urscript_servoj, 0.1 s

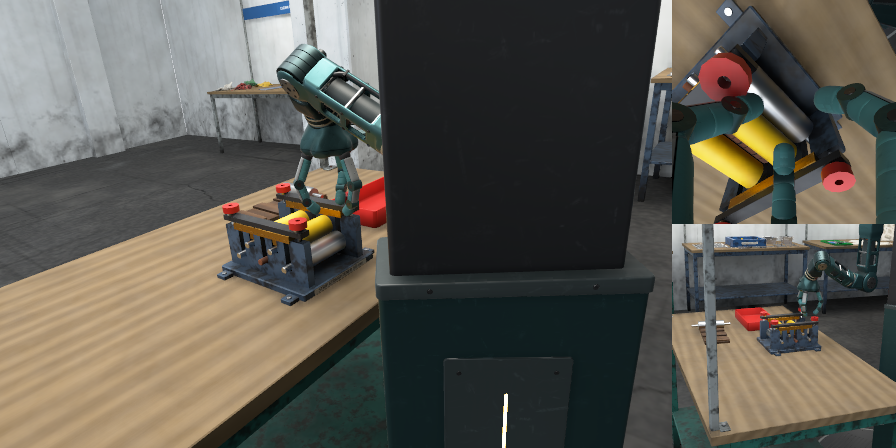R joints -65 -6 127 -42 -107 -118, 252 205 139, 1 0 -100, -97 26 -1, 47, tips 0 -26 150, 30 17 153, -30 17 153. Torso joints 823. Base. Camera -551 97 411, 92 13 -36, 10 -99 -9
servoj([-1.1356, -0.1016, 2.2194, -0.7285, -1.8733, -2.0563])
rq_move(174)
set_thumb([0.000, -0.026, 0.150])
set_index([0.030, 0.017, 0.153])
set_middle([-0.030, 0.017, 0.153])
set_torso([0.823])
set_base([0.000, 0.000, 0.0000])

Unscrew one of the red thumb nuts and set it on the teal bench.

servoj([-1.0944, -0.1547, 2.2678, -0.7165, -1.8588, -2.0793])
rq_move(171)
set_thumb([0.000, -0.030, 0.151])
set_base([0.000, 0.000, -0.0002])
